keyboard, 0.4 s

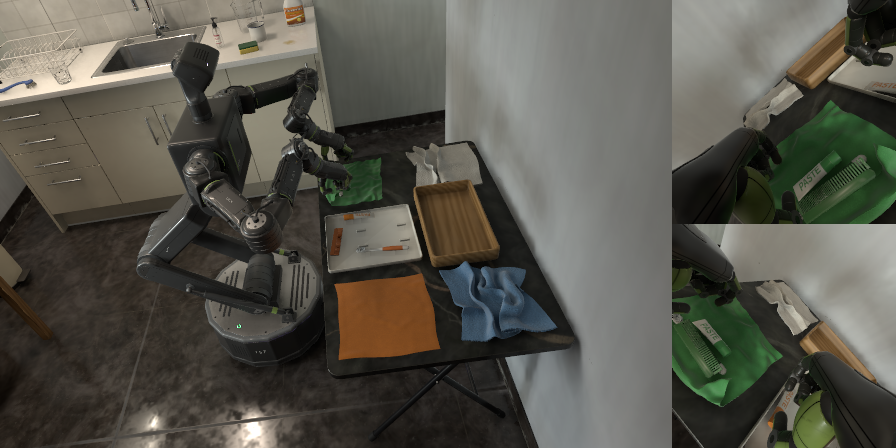R -133 931 1200, 0 100 0, 94 0 33, 15, tips 17 26 107, 17 68 108, 7 43 74, -10 40 66, -21 39 60. L -125 959 1395, 15 99 -1, -99 15 9, 22, tips 17 -21 107, 17 -72 107, 6 -44 74, -10 -40 66, -21 -39 60. Base. Camera 1029, -10 66 74, 99 15 0

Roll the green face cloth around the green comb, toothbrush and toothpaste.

L> a13 r12 w68 i1 e7 j6 x1
